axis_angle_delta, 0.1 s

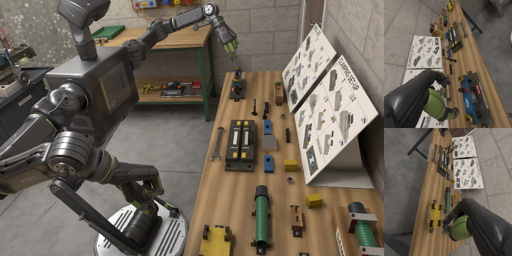R 452 -449 202, 35 -20 -91, 40 91 -4, 0, tips 14 38 123, 18 48 125, 6 44 68, -10 41 60, -22 40 55. L 403 524 195, 26 24 -94, -54 84 6, 60, tips 15 -9 124, 23 -84 125, 6 -84 125, -10 -40 66, -21 -39 59. Base. Camera 748 -837 703, -34 77 -54, 94 33 -12

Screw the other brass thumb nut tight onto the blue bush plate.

right position: 0.0 0.0 0.0; rotation: -0.30 0.96 0.00 0.1; thumb: 0.1 0.3 -0.1; index: 0.0 0.1 0.0; middle: 0.0 0.0 0.0; ring: 0.0 0.0 0.0; little: 0.1 0.0 0.1
left position: -0.6 0.8 0.9; rotation: 0.61 -0.79 -0.02 3.0; gripper: 6.0; thumb: 0.0 0.0 0.0; index: 0.0 0.0 0.0; middle: 0.0 0.0 0.0; ring: 0.0 0.0 0.0; little: 0.0 0.0 0.0
base: 0.0 0.0 0.0
